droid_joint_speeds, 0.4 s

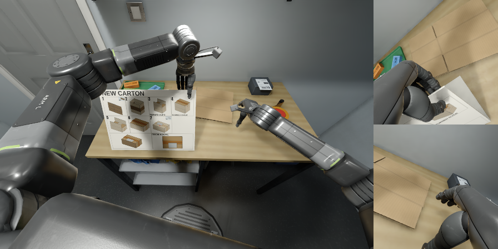R joints 55 36 -69 96 19 -58 72, 584 -124 130, 26 16 -95, 97 -5 26, 96, tips 15 -12 123, 21 106 124, 4 106 125, -13 107 122, -28 104 102. L joints 89 28 -83 82 72 -89 66, 538 121 246, -34 -7 -94, -92 -21 34, 14, tips 15 -30 124, 21 -58 126, 4 -60 125, -12 -58 122, -28 -61 109. Torso joints 380. Base. Head 14 52. Camera 67 18 645, 60 15 -79, 24 -97 0

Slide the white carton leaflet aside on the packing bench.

[0.00, 0.00, 0.00, 0.00, 0.00, 0.00, 0.00, 0.00, 0.000, 0.000, 0.000, 0.000, 0.000, 0.000, 0.000, 0.000, 0.000, 0.000, 0.000, 0.000, 0.000, 0.000, 0.000, 0.00, 0.00, 0.00, 0.00, 0.00, 0.00, 0.00, 0.99, 0.000, -0.005, 0.000, 0.000, 0.014, 0.000, 0.000, 0.015, 0.000, 0.000, 0.011, 0.000, -0.001, 0.014, 0.000, 0.000, 0.000, 0.000, 0.000, 0.00, 0.00]
